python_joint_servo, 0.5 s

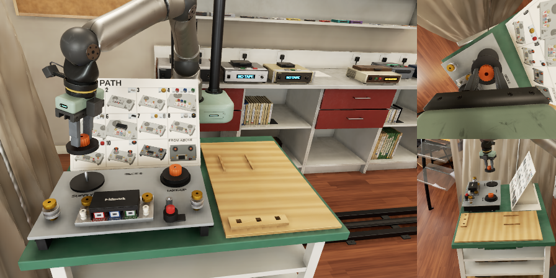R joints 5 48 -37 71 18 68 76, 592 -308 191, -7 -16 -98, -91 41 0, 33. Torso joints 577. Base. Camera 1234 -108 509, -88 17 -45, 16 99 5
arm.servo_j([0.088, 0.831, -0.650, 1.238, 0.315, 1.180, 1.319])
arm.gripper.move(0.033)
torso.move(0.577)
base.move(0.000, 0.000, 0.000)

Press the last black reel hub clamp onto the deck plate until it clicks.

arm.servo_j([0.105, 0.889, -0.619, 1.334, 0.345, 1.024, 1.291])
arm.gripper.move(0.022)
